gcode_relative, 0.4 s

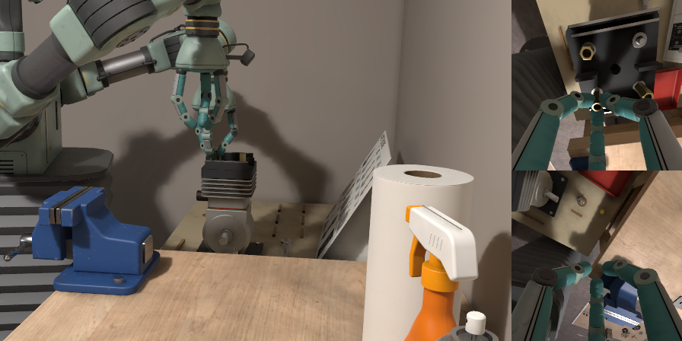R 399 -216 349, 0 0 -100, -25 -97 0, 16, tips 0 -16 147, 14 9 147, -14 8 146. L 444 2 254, 1 0 -100, 100 10 1, 7, tips 0 12 145, 9 -6 145, -11 -5 145. Base. Camera 314 -1334 494, 16 97 -21, 99 -16 3

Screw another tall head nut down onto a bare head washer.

T1 G91 G1 X0.0 Y0.0 Z0.0 A0.0 B0.0 C0.0 S16.2
T2 G91 G1 X0.1 Y0.2 Z0.6 A0.1 B0.3 C-44.7 S8.4
